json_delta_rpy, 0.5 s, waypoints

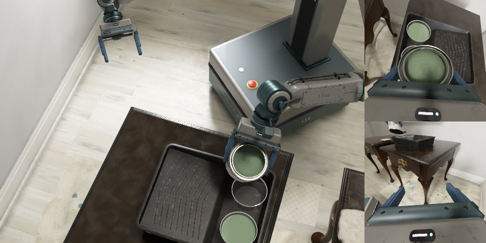R 673 -79 604, 17 92 -35, 99 -14 9, 110. L 544 531 713, 51 32 -80, 72 -67 19, 106. Camera 922 997 1891, -20 -48 -85, -89 45 -4

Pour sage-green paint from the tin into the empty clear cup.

{"right": {"position": {"x": -0.3, "y": -0.4, "z": 0.2}, "rotation": {"roll": 0.1, "pitch": -0.1, "yaw": 0.0}}, "left": {"position": {"x": -0.5, "y": -0.4, "z": 1.6}, "rotation": {"roll": 0.1, "pitch": -0.1, "yaw": 0.0}, "grip": 0.82}}
